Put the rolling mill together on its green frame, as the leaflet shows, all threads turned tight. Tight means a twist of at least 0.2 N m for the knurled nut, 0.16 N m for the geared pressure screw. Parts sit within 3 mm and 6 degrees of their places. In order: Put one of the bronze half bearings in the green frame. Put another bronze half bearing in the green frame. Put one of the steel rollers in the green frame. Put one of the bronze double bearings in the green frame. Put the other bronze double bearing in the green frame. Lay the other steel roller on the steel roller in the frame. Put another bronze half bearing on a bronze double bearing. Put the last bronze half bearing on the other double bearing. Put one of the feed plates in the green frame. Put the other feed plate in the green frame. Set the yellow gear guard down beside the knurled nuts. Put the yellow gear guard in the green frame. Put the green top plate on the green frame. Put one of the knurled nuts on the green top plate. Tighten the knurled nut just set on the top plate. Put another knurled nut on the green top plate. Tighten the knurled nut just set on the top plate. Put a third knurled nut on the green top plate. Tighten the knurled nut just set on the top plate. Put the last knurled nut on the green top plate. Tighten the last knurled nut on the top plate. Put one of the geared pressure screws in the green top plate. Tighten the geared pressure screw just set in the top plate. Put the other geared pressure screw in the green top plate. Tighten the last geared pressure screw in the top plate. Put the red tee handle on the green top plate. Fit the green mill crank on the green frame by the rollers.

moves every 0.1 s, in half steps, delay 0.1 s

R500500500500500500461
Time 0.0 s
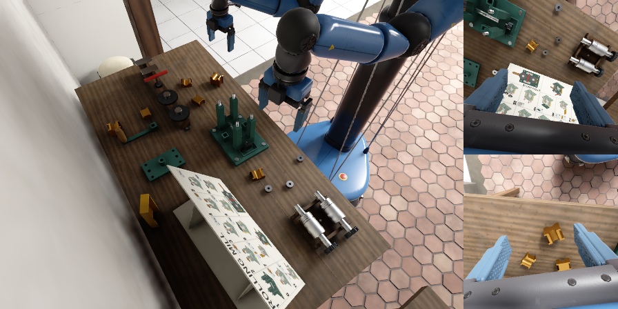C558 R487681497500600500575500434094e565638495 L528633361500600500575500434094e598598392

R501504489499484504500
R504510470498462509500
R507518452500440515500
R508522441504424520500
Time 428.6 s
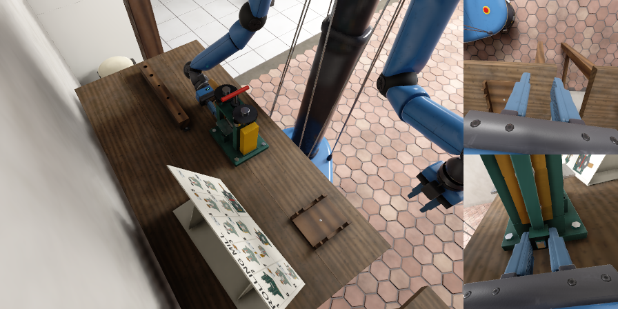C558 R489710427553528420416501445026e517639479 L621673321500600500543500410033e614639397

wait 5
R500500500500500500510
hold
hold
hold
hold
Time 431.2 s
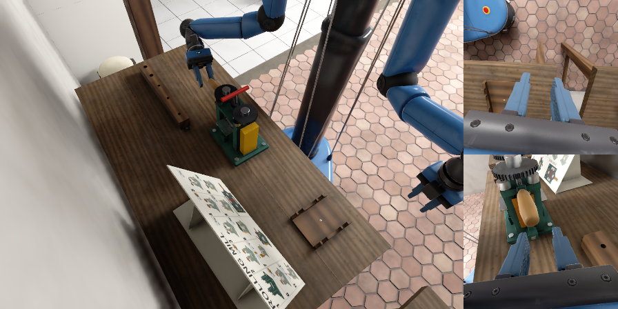C558 R475685445530540413407492464036e532640480 L621673321500600500543500410033e614639397

hold
hold
hold
hold
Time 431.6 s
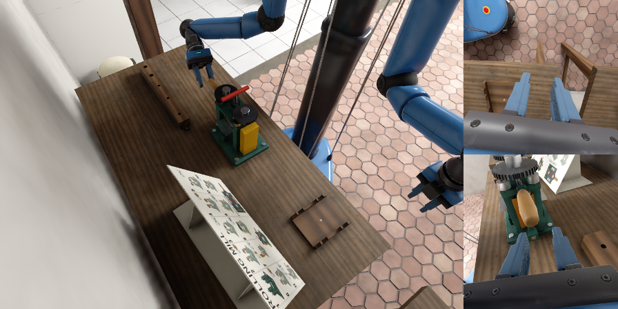C558 R475685445531539413407492464036e532640480 L621673321500600500543500410033e614639397

hold
hold
hold
hold
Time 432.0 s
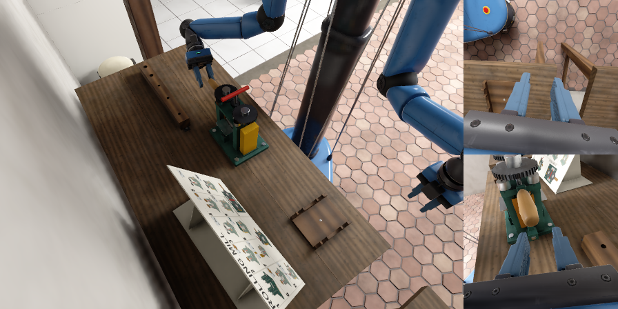C558 R475686445531539413407492464036e532640480 L621673321500600500543500410033e614639397

done
